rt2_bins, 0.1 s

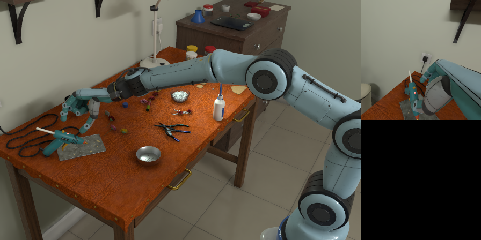R 694 673 121, -17 51 -85, 56 76 34, 35, tips 18 20 148, 18 94 149, 7 52 89, -12 48 79, -26 47 71. Camera -360 583 803, 81 -21 -54, -22 -97 4

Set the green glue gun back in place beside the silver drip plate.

0 128 129 129 131 136 116 189 127 118 130 127 132 129 128 127 130 128 127 130 129 128 130
